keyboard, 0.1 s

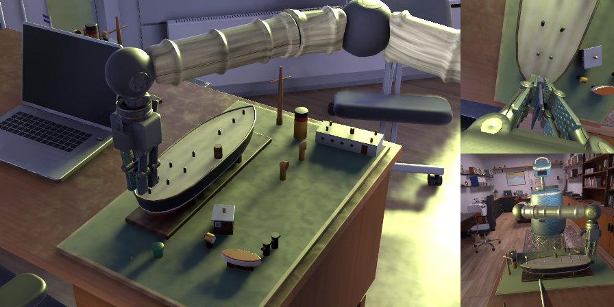R -182 777 1057, 0 100 0, 82 0 -57, 13. Camera 1657, -1 56 83, 100 2 0

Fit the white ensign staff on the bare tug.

> x13
